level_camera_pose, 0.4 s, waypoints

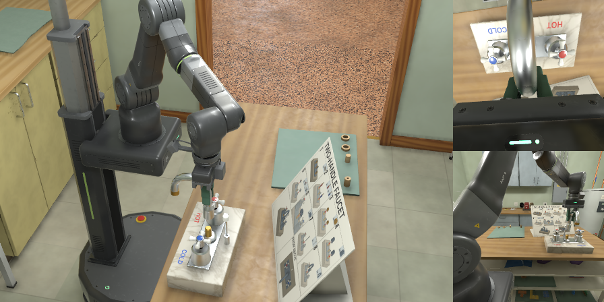R -53 961 1063, 0 100 1, 23 -1 97, 20. Base. Camera 1171, 0 61 79, 100 0 0
R487740516500600501523499597020 B500500500

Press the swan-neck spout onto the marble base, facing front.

R486746515501600500522500597000
